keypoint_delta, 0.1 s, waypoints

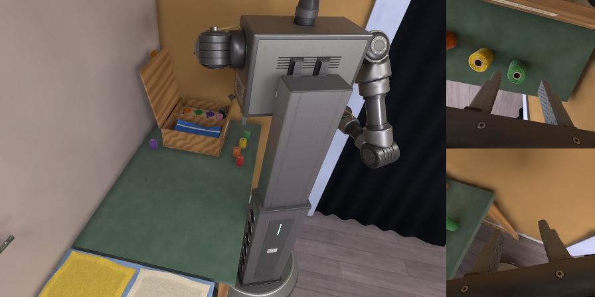R 453 781 1185, -24 72 66, 93 -2 36, 50. L 165 841 1221, 0 100 0, 21 0 98, 52. Base. Camera 969, 4 65 76, 100 -6 0

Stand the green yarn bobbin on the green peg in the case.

R499499500 L518523494500499501501499500 B500500500
